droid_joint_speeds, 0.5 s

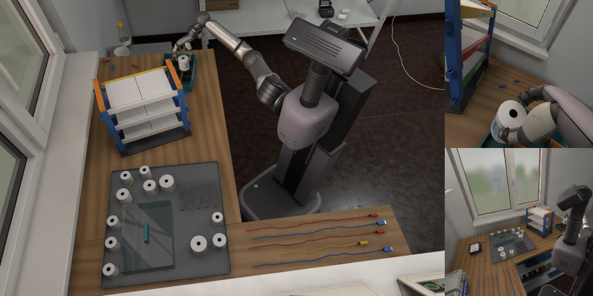R joints 124 126 100 73 -89 -88 -6, 178 -646 190, 29 34 -90, 76 -65 0, 44, tips 14 11 105, 20 68 105, 6 67 105, -8 37 47. Torso joints 704. Base. Camera 753 392 1207, -34 -43 -84, -79 62 0

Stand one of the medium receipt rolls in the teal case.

[0.10, 0.14, -0.32, -0.02, 0.02, 0.26, -0.15, 0.64, 0.000, 0.000, 0.000, 0.000, 0.000, 0.000, 0.000, 0.000, 0.000, 0.000, 0.000, 0.000, 0.000, 0.000, 0.000, 0.000]
